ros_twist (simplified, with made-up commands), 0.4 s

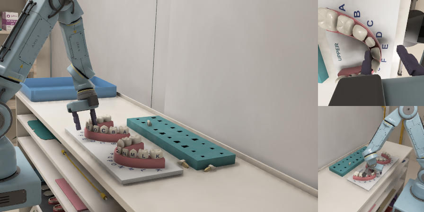R 414 91 65, 10 -40 -91, -98 -19 -2, 54. Base. Camera -87 -1200 471, 50 84 -23, 87 -50 6

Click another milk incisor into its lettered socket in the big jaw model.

twist: {linear: {x: -0.001, y: 0.010, z: 0.025}, angular: {x: 0.00, y: 0.00, z: 0.00}}
gripper: {position: 0.054}
cmd_vel: {linear: {x: 0.000, y: 0.000}, angular: {z: 0.000}}
